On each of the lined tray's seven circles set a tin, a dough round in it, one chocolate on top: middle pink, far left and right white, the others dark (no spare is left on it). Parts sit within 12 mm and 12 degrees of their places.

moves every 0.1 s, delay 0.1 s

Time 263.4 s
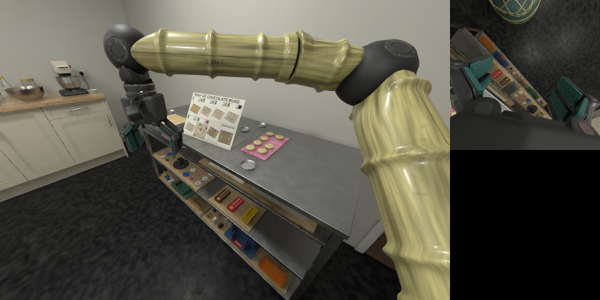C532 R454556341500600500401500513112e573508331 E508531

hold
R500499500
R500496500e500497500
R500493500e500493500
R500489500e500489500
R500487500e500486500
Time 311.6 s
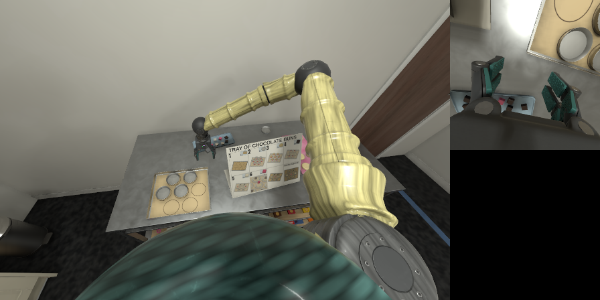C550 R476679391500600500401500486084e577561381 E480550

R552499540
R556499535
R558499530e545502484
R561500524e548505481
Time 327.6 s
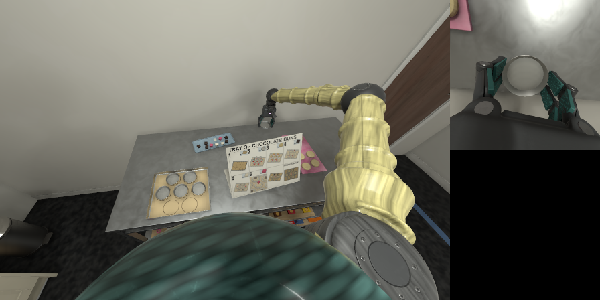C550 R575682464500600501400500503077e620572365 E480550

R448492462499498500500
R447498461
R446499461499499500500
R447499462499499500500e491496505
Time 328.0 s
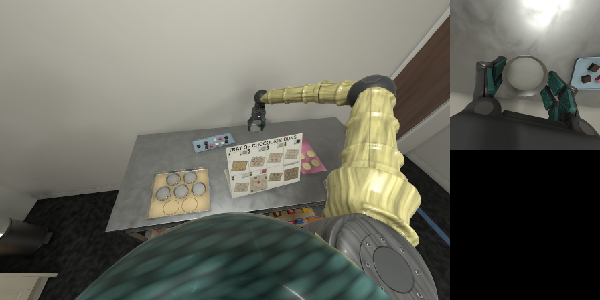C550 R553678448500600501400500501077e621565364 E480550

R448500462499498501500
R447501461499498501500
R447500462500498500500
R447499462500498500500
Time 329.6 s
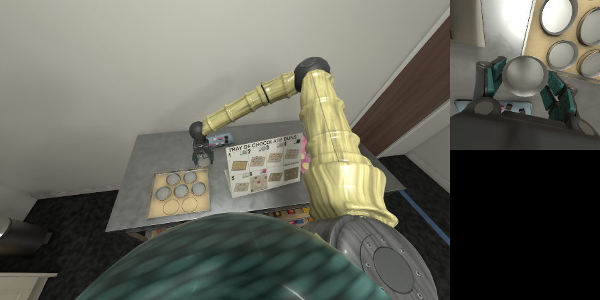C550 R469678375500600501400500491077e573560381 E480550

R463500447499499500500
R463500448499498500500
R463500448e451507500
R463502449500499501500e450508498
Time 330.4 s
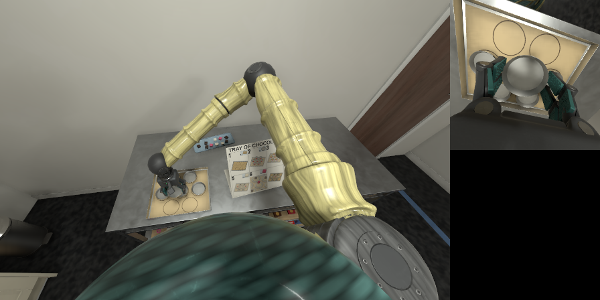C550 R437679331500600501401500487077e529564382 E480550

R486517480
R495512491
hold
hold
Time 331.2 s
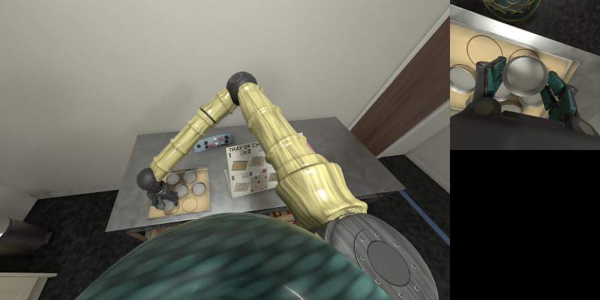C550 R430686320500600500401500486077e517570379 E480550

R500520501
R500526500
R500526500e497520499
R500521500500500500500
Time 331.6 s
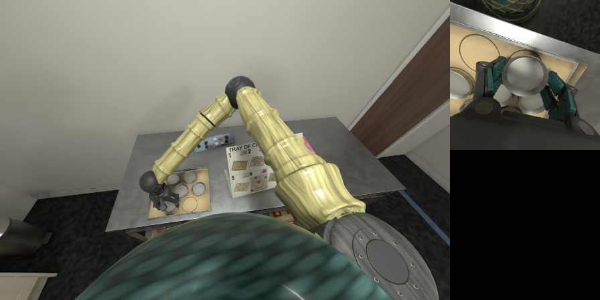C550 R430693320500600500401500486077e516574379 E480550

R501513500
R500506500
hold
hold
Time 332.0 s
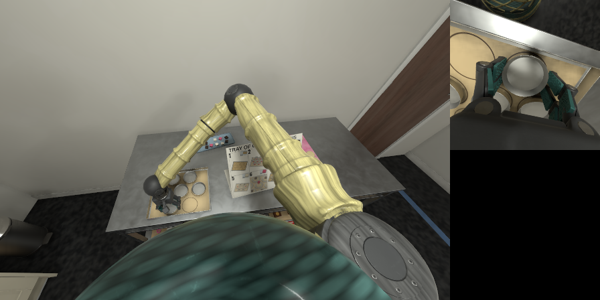C550 R430700321500600500401500486077e515580379 E480550

R500500500500500500510
R500500500500500500507
hold
hold
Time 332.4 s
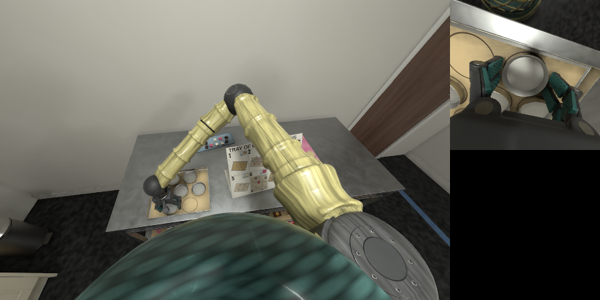C550 R430700321500600500401500486087e515580379 E480550

R500497500
R501487500
R502476503
R507464515500501500500
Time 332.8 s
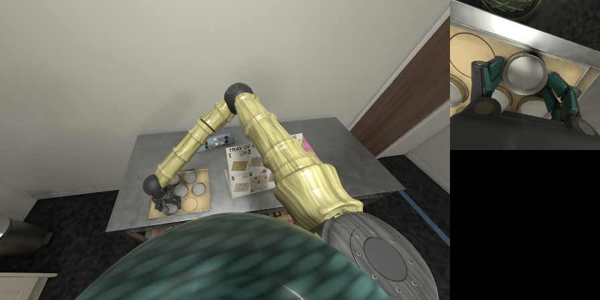C550 R431698321500600500401500486084e516578379 E480550

R514458528e535470508
R522466543500502500500
R528479552500503500500
R528489557499503500500
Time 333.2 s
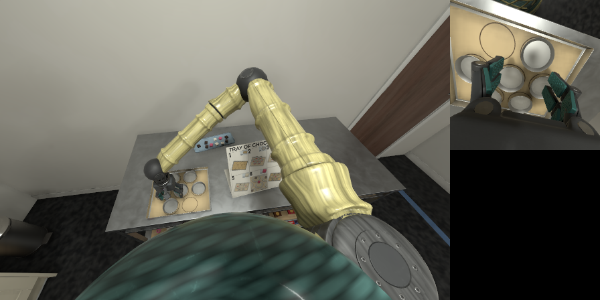C550 R436682332500600500401500488084e529566382 E480550

R529496558499503499500
R529499558500503499500
R529499558501504500500e543499501
R531499556501504500500
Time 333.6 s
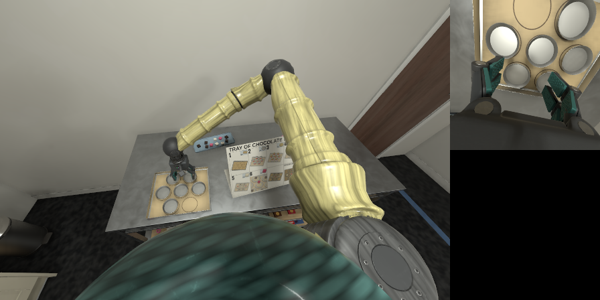C550 R449679357500600499400500492084e550561383 E480550

R534500555501504500500
R537501553500504500500
R542500550500504500500
R548500543501504499500e546500492
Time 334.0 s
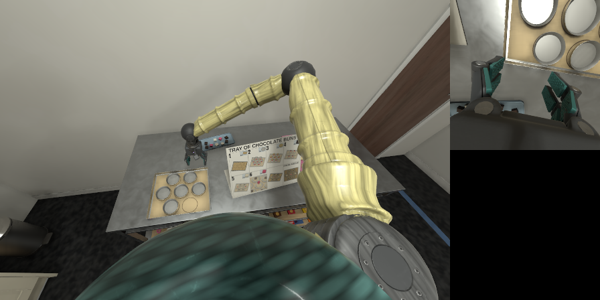C550 R464680381499600499400499499084e568562383 E480550

R553499538501504499500
R556500531500504500500
R558499526500505500500
R561500521501505499500
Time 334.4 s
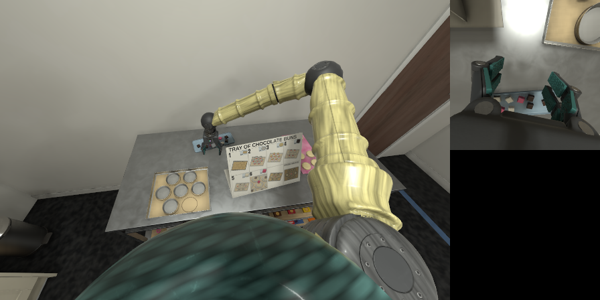C550 R486679398499600499400499504084e588561378 E480550

R562500518501505499500e551502480
R562500517500505499500
R562500517500505500500
R561500516500505500500
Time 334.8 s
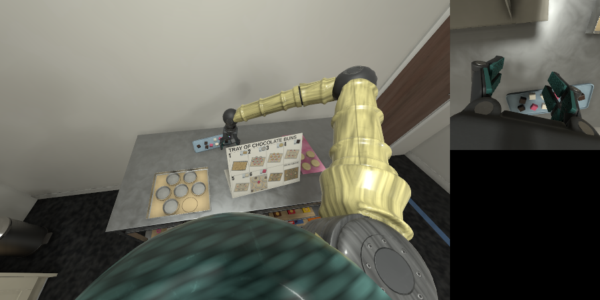C550 R513680407500600500401500512084e611562370 E480550

R562500516500505499500
R562499517500505499500
R563500517500505499500e537506473
R562500517500504499500e536509472
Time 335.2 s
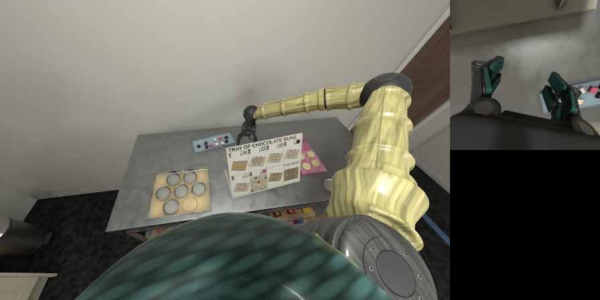C550 R540680414499600500402499520084e629563358 E480550

R563500517500505499500e532507473
R562499516500505499500
R561499516501505499500
R561499517501505500500
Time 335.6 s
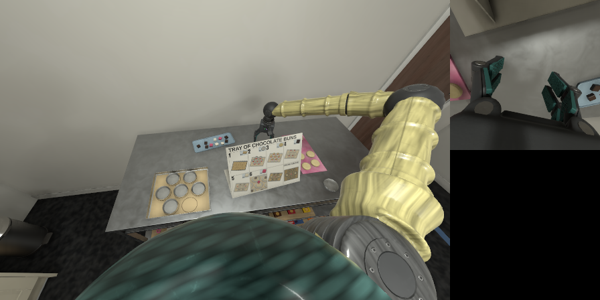C550 R568680421500600499404500526084e643566347 E480550

R562500516500505500500
R563500514500505499500
R563500510500505499500
R562499500500504499500
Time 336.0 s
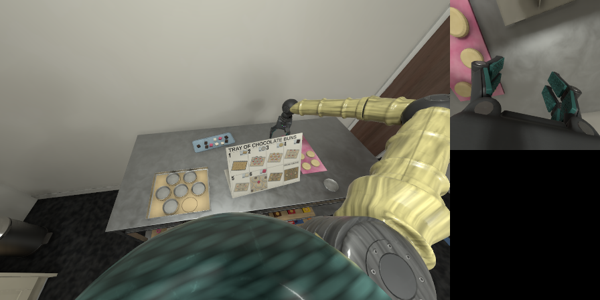C550 R595680428499600500406499534084e652568337 E480550

R560499487501504499500
R555499472501504499500
R548499459500504499500
R538499450500504499500
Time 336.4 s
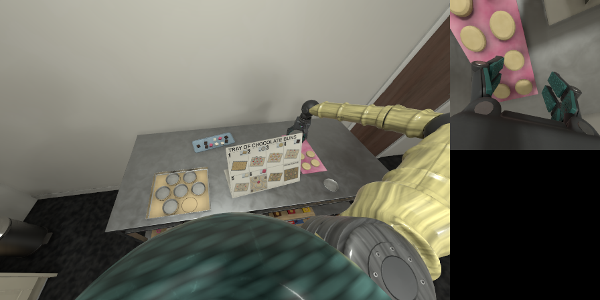C550 R621680423499600500408499539084e663572322 E480550

R529499443500504499500
R523498439500504499500e525526431
R521498437499504500500
R520497437499504500500
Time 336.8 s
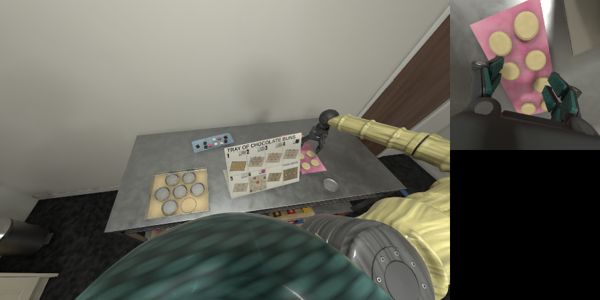C551 R634680399499600501411499545084e673584291 E480550

R518498437500503499500
R517499437499503499500
R517502438499503499500
R517508439499503499500
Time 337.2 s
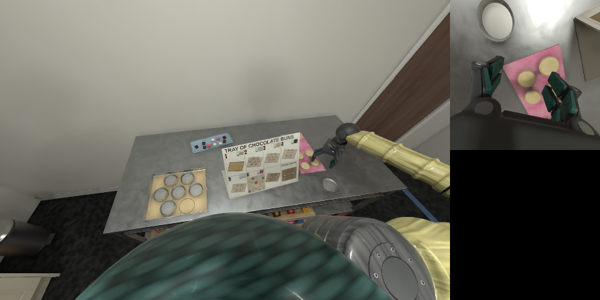C551 R640681372499600500413499550084e673594259 E480550

R515514444
R510517460499501500500
R505519476499501500500
R501513491
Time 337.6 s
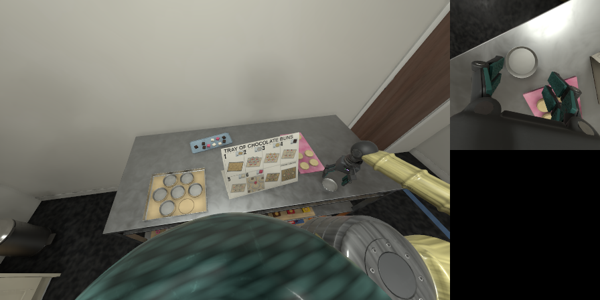C551 R647686349500600500415499552084e671597234 E480550

R501506498
hold
R501502500
hold
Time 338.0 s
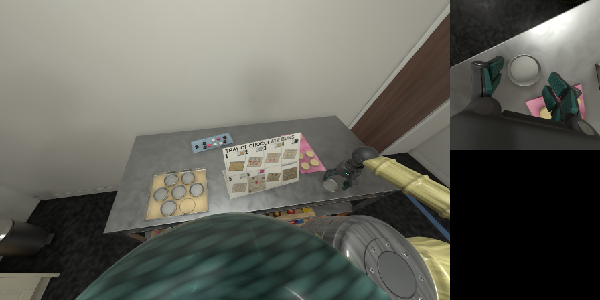C551 R650689347500600500415500553084e674597233 E480550

hold
R502503502
R503505502
R504505502
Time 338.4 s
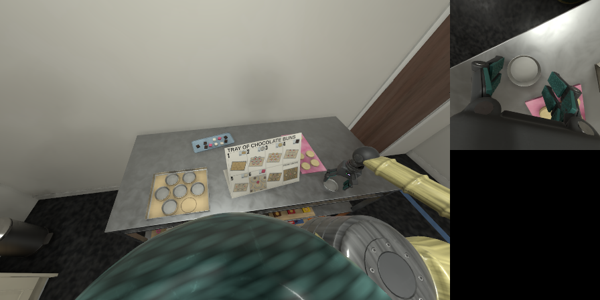C550 R654689349500600500415500553084e678597236 E480550

hold
hold
hold
R500502501500500500510
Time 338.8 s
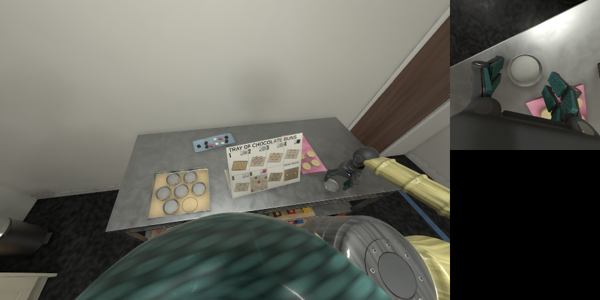C550 R657690350500600500415500553084e680597237 E480550

R499511502
R499522503501500499500
R499523502e500505508
R498518500e499507507
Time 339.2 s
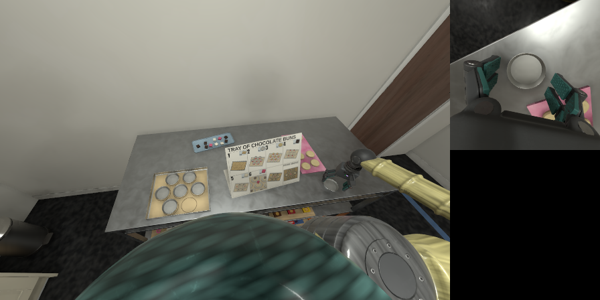C550 R656696350500600500415500553094e678597239 E480550

R497509499e500503503
R498502499
hold
hold
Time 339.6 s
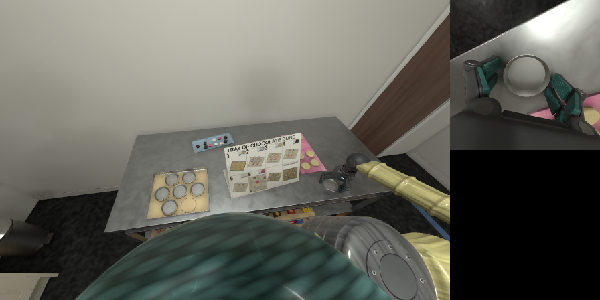C551 R654701350500600500415500553094e676599240 E480550

hold
hold
R497499499
R496498498
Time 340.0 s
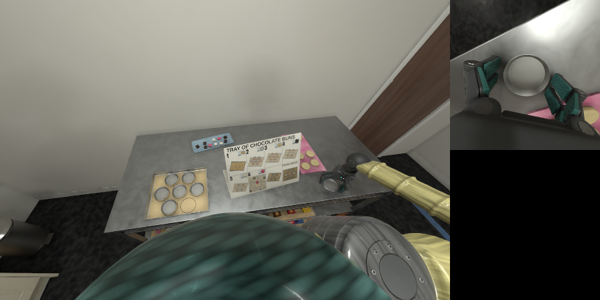C551 R654701350500600500415500553094e676599239 E480550

R496498498
R497499498
hold
hold
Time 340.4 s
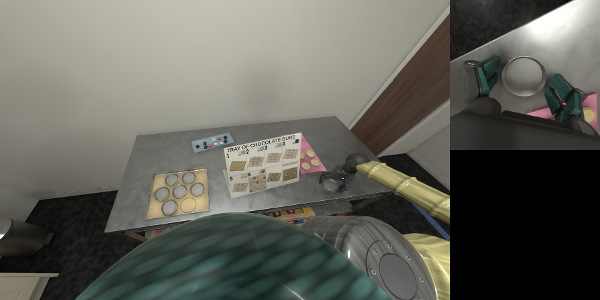C551 R653700349500600500415500553094e676598239 E480550

hold
R500501500500500500479
hold
hold
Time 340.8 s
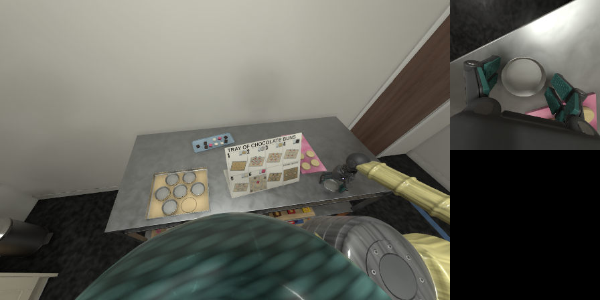C550 R654700350500600500415500553091e678598240 E480550

hold
R501497501
R500486502
R499473505
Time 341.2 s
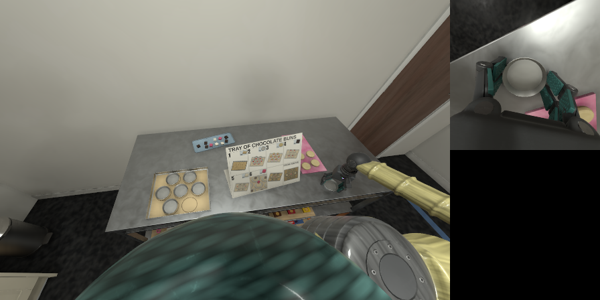C550 R656699350501600500415500553077e680598241 E480550

R494461516
R488457529500499500500
R482465545499497500500
R478477555499497500500
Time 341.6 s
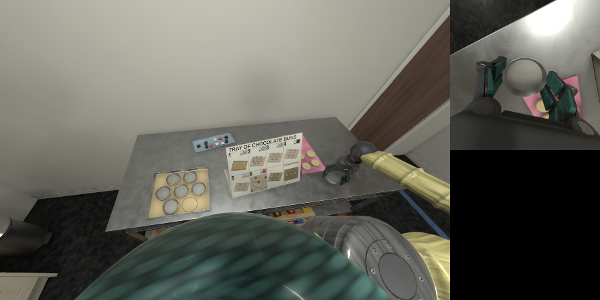C550 R654684358500600501415500552077e680596244 E480550

R476488560500497500500
R476495560501497500500
R475497560501496500500
R474497561501496500500
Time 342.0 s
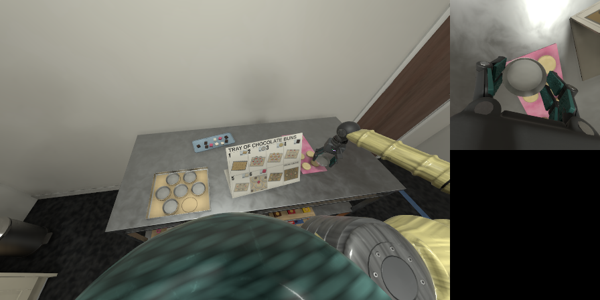C550 R644678382500600500412500548077e680590271 E480550

R473498561501496500500
R471497559501496500500
R466496556501496499500
R460496551501496499500
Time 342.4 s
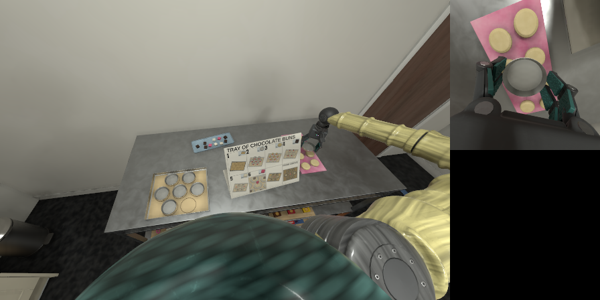C551 R630679408499600499410500543077e669580301 E480550

R450496542501496500500
R440496531501495500500
R433496516502495499500
R430497503501495499500
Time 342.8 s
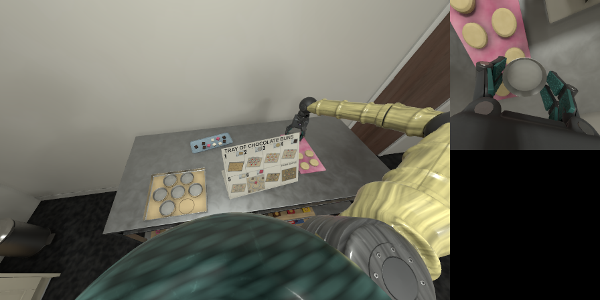C551 R608679425499600499407500537077e651570324 E480550

R431498491500495500500
R431498484500495501500
R433500482500495501500
R435501482499495501500e483501518
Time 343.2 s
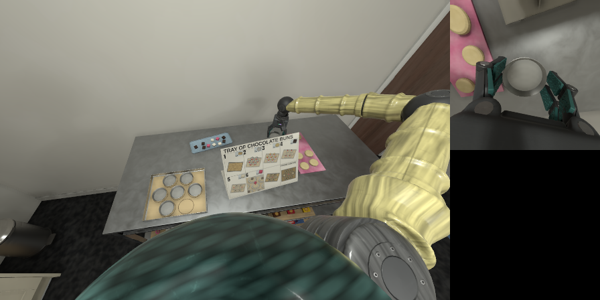C551 R578678424500600501405500530077e640565337 E480550

R437501483499495501500e483504518
R438501483500494501500
R440502484500495501500
R442504484499495501500
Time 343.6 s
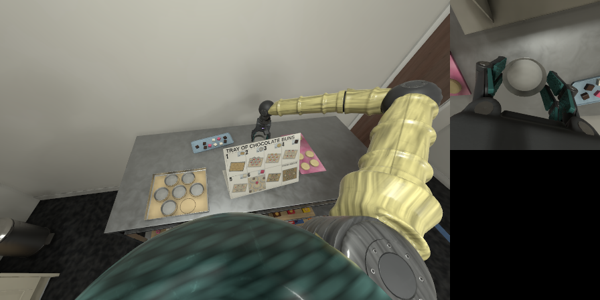C551 R554678418501600501402500522077e634564349 E480550

R443502486499495501500
R445502485500495502500
R444503484500495502500
R439500483500495501500e459500524
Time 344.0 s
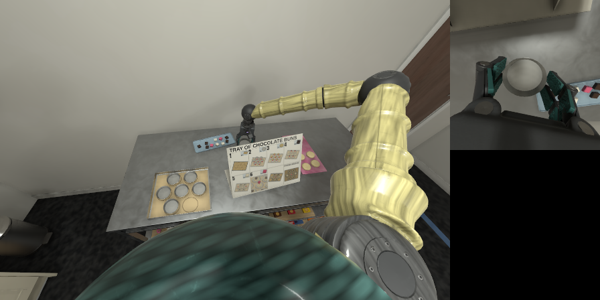C550 R532678412500600500401500515077e624561362 E480550

R434498482500495500500e455500524
R434498481500495500500e454500522
R435498480500495500500
R439499479500495500500
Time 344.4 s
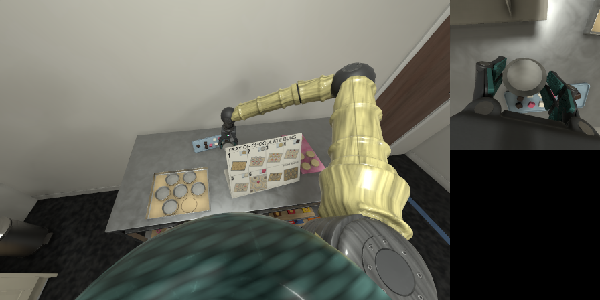C550 R504678405500600500400500507077e603560372 E480550

R443500475500495501500
R447500468500496501500
R451499458500496501500e459503510
R458499450500496500500
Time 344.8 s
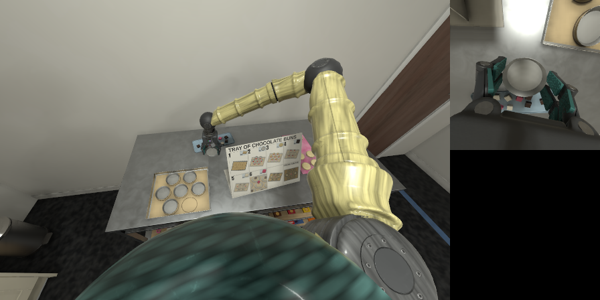C550 R479678394500600500400500500077e581559379 E480550

R468500444500496500500
R476500440499496501500
R482499438499496501500
R486500436499496500500e474502502
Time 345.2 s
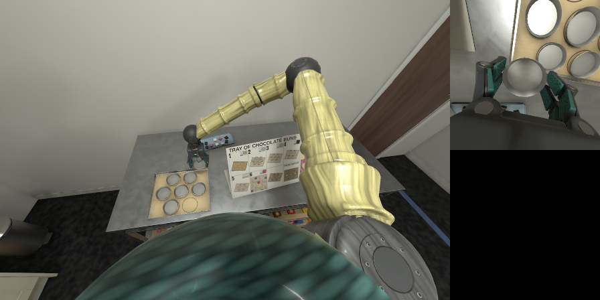C550 R464678370500600501400500494077e567559382 E480550

R488501435500497500500e472505502
R489504437500497500500e469507502
R489509440499497500500e465510502
R490515446499498500500e464516501
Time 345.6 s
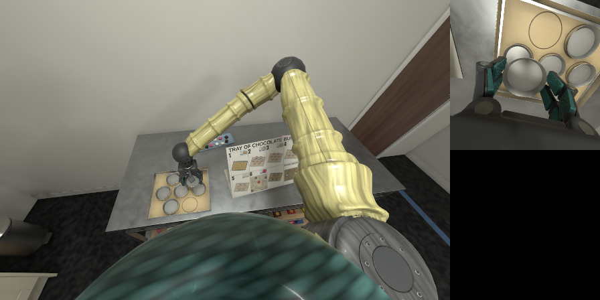C550 R459678343500600501401500489077e554560383 E480550

R492518462499498500500e471518500
R496517478e483517500
R499510491
hold
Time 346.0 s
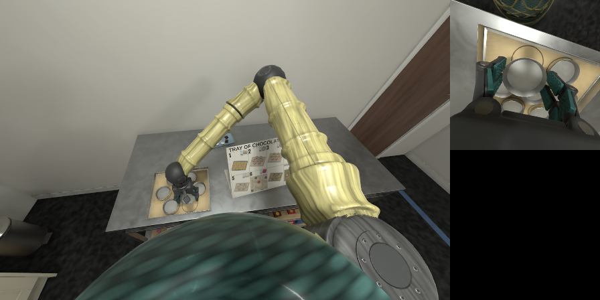C550 R456685325500600500401500486077e542567384 E480550

hold
hold
hold
R500500500
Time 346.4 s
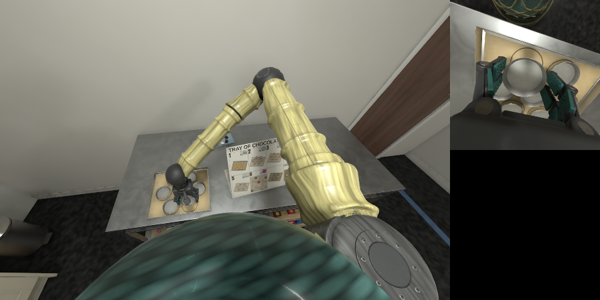C550 R456686325500600500401500486077e541568384 E480550

R501500500
R502501501
hold
R500500500
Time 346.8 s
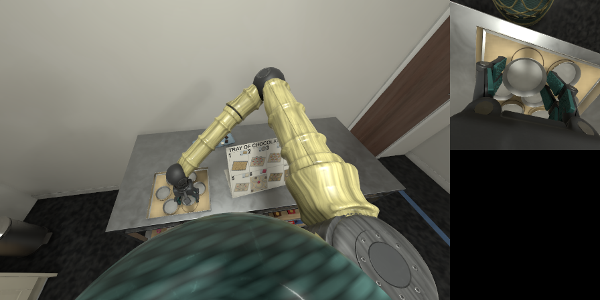C550 R456686325500600500401500486077e542568384 E480550

hold
hold
R498509497
R497518495
R498524495501500500500
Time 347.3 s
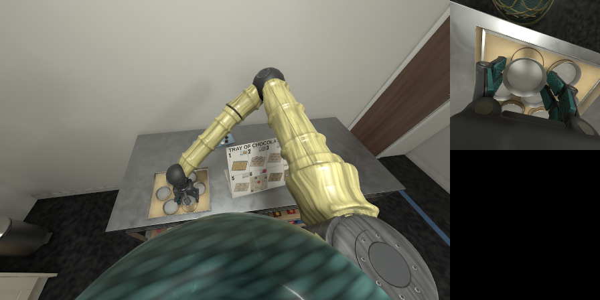C550 R456688325500600500401500486077e541569384 E480550

R499525497
R499520498
R500512500e499512501
hold
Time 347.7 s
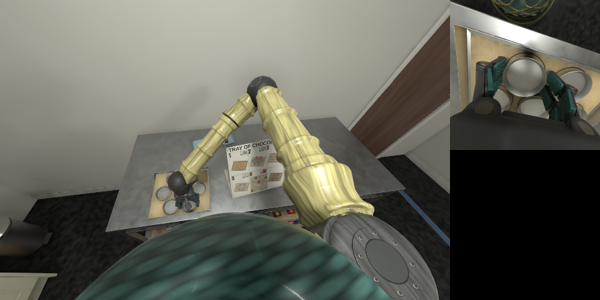C550 R455698323500600500401500486077e537576383 E480550

R500501500
hold
hold
R500500500
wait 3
R500500500500500500510
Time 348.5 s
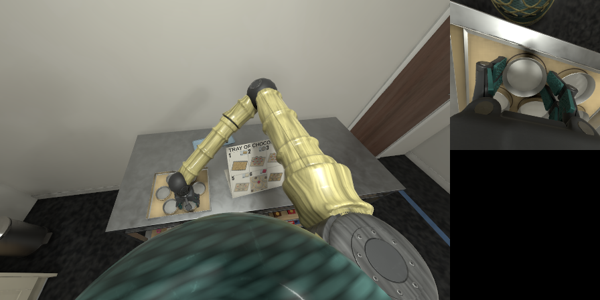C550 R455699323500600500401500486077e537577383 E480550

R500500500500500500507
hold
hold
R500495500
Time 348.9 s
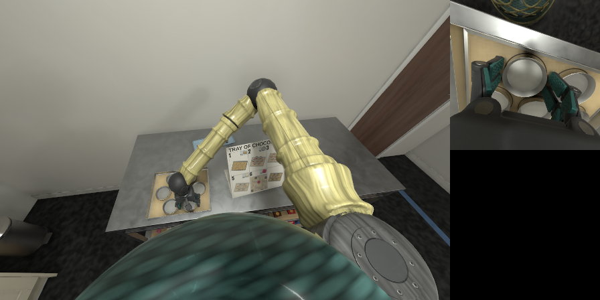C550 R455699323500600500401500486084e537577383 E480550

R500484501
R501472507
R504462521e522468501
R506460538e532465500
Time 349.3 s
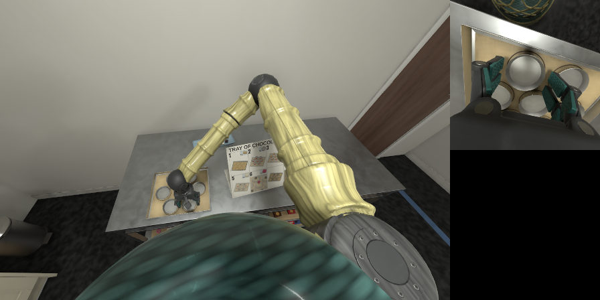C550 R455692325500600501401500486084e539572383 E480550

R509470552e538473499
R511484561e540482499
R512493565500499499500e534491498
R512497565e530496498
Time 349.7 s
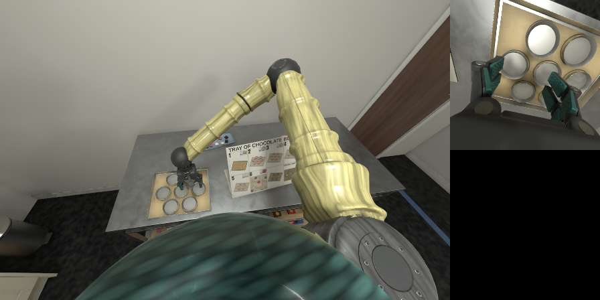C550 R459680345499600500401500486084e555560383 E480550

R513499564
R517499564
R523500561
R531500557
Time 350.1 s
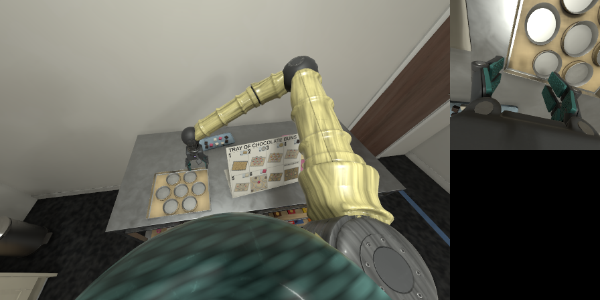C550 R465679373500600500401500485084e567559382 E480550

R539500551e540502493
R548500544e544503491
R554500535e548501488
R558499527
